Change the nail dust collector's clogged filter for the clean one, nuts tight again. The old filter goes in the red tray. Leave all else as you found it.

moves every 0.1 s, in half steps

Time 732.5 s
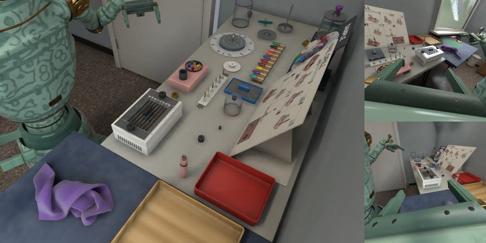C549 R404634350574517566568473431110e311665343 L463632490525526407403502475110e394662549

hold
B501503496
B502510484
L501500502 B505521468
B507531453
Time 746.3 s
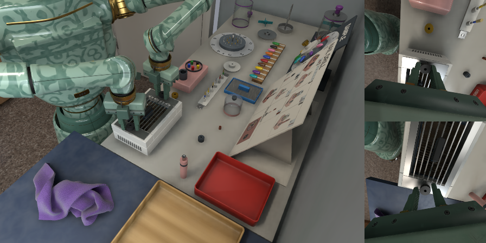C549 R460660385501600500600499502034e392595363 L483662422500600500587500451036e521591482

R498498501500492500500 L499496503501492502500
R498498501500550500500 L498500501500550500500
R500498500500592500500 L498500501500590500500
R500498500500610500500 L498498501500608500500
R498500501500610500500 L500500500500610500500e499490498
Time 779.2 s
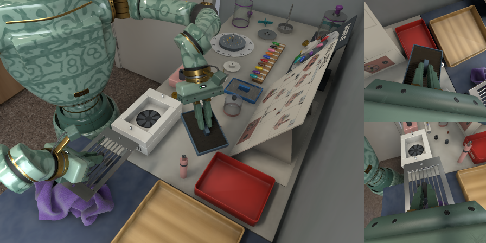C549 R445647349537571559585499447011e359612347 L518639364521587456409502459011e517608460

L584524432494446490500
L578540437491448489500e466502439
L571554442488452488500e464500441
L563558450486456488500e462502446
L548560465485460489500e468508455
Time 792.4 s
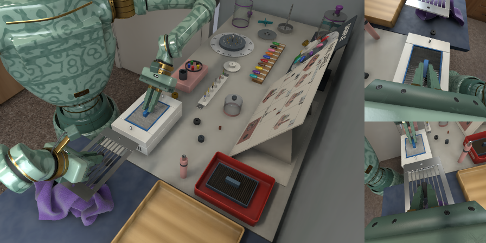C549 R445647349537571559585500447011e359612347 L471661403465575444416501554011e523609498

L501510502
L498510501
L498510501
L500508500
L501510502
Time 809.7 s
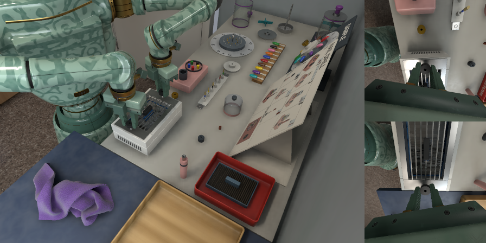C549 R460657386500600500595500470023e392592364 L483659422500600501567500426024e523603483

R500510500 L498510501
R500510500 L500510500
R498506501 L500506500
R499502503
hold
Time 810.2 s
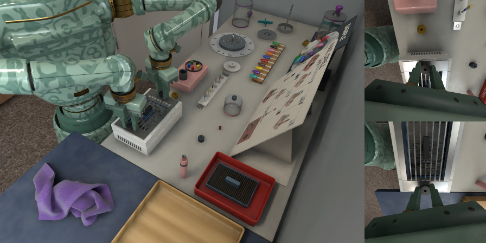C549 R460659386500600500595500470023e392593364 L483661422500600501567500426024e523604483

hold
R499502503500546500500 L500502500498544501500
R501502502500590500500 L500502500498590501500e497484499
R501502502500610500500e500520496 L500502500497610499500
R501502502500612500500 L499502498499612498500
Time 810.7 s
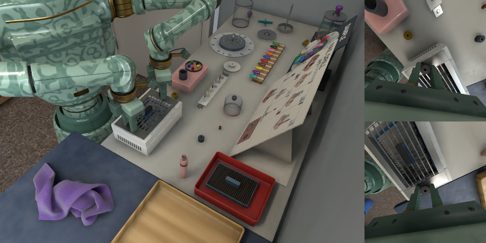C549 R460659386500600500560500420023e392595364 L483661422500600500512500401024e522601483

R500502500500612500500 L499502498500610500500
R498502501499610498500 L499502498498610501500
R498502501499610498500 L497502499498610501500e497480497
R499502503500610500500 L497502499498610501500
R499502503500612500500 L497502499498612501500
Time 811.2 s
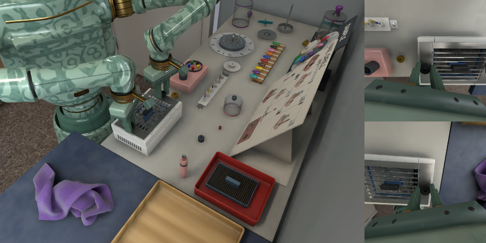C549 R460659385500600500464500407023e391599363 L483661422500600501422500437024e522597482

R499502503500612500500 L497502499498610501500
R499502503500612500500 L497502499498610501500
R499502503500612500500e501528497 L497502499498612501500
R499502503500612500500 L497502499498612501500
R499502503500612500500 L497502499498612501500e498484501
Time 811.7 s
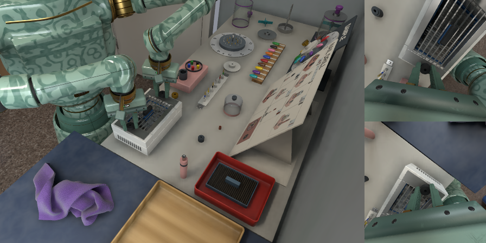C549 R460660385500600499402500481023e391604362 L483662421501600501406500533024e521594481

R499502503502612499500 L496502500498612501500
R499502503502610499500 L496502502498610501500
R499502503500612500500 L498502501498612501500
R500502504500612500500 L498502501498610501500e497482499
R500502504500612500500 L498502501500610500500
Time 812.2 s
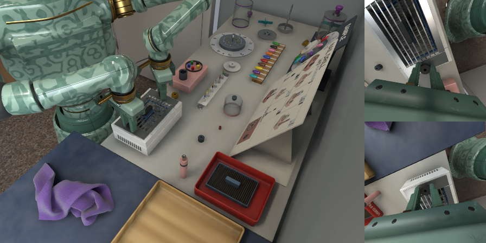C549 R460660385500600500432500573023e391610362 L482662422500600500477500597024e521590481

R500502504500604500511 L498502501500604500511
R500502504500560500500 L500502500498562501500
R502502504502506499500 L500500500500506500500
R501500502502452499500 L500498500500450500500
R500498500500412500500 L500498500500410500500
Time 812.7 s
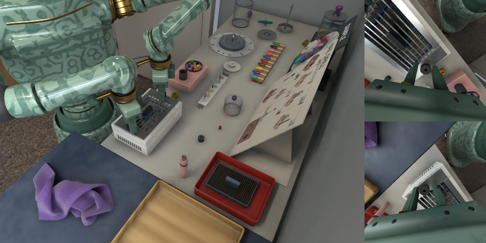C549 R460660386500600501441499581034e392612362 L483662422500600500489500599035e520589481

R500498500500394500500 L501500502500392500500
R498498501500388500500 L499500503500390500500
R497498499502386499500 L499500503500388500500
R498498501502388499500 L500498500500388500500e501506502
R500500500500388500500e499484503 L498498501503388501500
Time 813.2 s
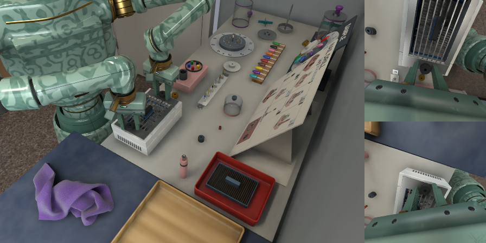C549 R460660386500600501400500502034e391605362 L483662422500600500414500552035e521593482

R501498502500390500500 L498500501502390499500
R500502500500388500500 L500502500502388499500
R500498500500388500500 L500498500500388500500
R496498502500390500500 L499498503500388500500
R498498501502390499500 L499500503500390500500
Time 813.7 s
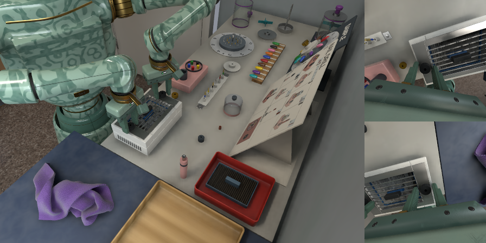C549 R460660386500600500455500411034e392600363 L483662422500600500416500445035e522597482

R500500500502388499500 L500500500502388499500e502510499
R500498500500390500500 L500500500502388499500
R498498501500390500500 L500498500500388500500
R498498501500388500500 L499498503500388500500
R498500501500388500500 L498500501502390499500
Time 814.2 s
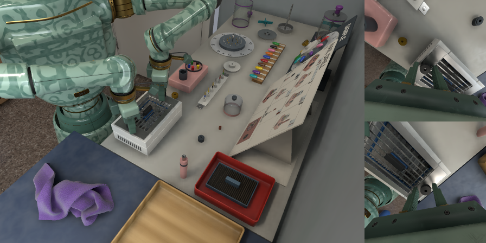C549 R460660386500600500553500415034e392596363 L483662422500600500504500400035e523601483

R500498500502388499500 L498500501502390499500e502512499
R500498500503390501500 L500500500500390500500
R500498500500396500494 L501498502500394500494
R498500501500428500500 L499498503500428500500
R498500501500468500494 L498498501502468499494
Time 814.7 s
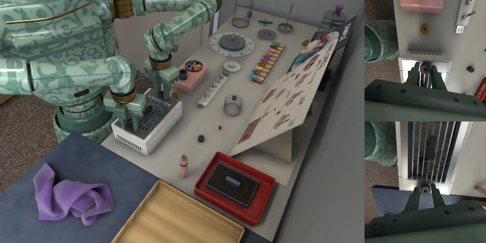C549 R460660386500600500598500482024e392593364 L483662422500600500576500435024e523604483

R500498500500492500500
R500498500500498500494 L500500500500498500494
hold
L500500500500502500494
hold
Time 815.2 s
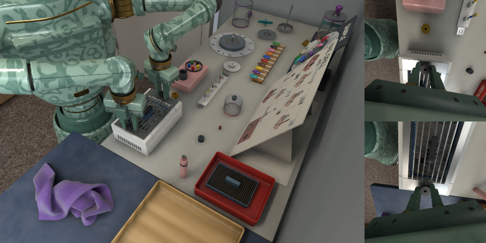C549 R460660386500600500599500483024e392593364 L483662422500600500577500436024e523605482

L498500501500500500500
hold
hold
R500498500500548500500e498512496 L498500501500546500500e500488500
R500498500500594500500 L498500501498594501500
R498498501500614500500 L498500501498614501500
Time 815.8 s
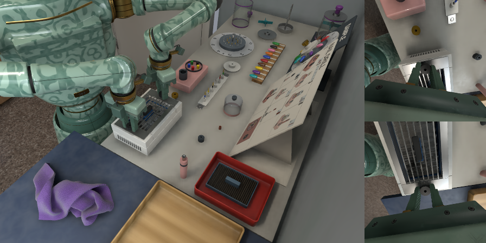C549 R460660386500600500588500452024e392595364 L483662422500600500552500415024e523603482

R498498501498614501500 L498500501498614501500
R498498501498612501500 L498500501500612500500e499484498
R498498501500614500500 L498500501498614501500
R498498501499616498500 L498500501498616501500
R499498503498614501500 L498500501498614501500e498484501
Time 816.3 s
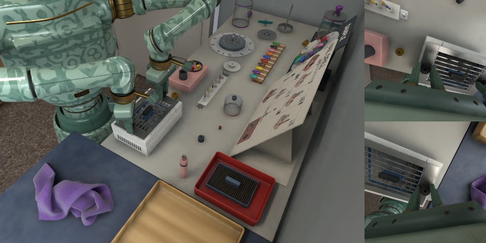C549 R460660385500600500493500400024e391598363 L483662422500600501444500417024e522599482

R499498503498614501500 L498500501498614501500
R499498503500614500500 L498500501498614501500
R499500503500614500500 L498500501498614501500e498486501
R499500503500614500500e499524498 L498500501498614501500
R499500503500614500500 L498500501498614501500
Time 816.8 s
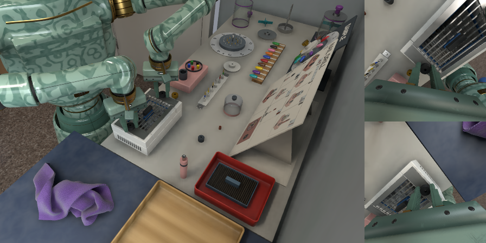C549 R460660385500600500410500457024e391602362 L483662422500600501400500508024e522595482

R500500504500614500500 L498500501498614501500
R500500504500612500500 L498500501498614501500
R500500504500612500500 L498500501498614501500e498484501
R500500504500614500500 L498500501498614501500
R500500504500614500500 L498500501498614501500
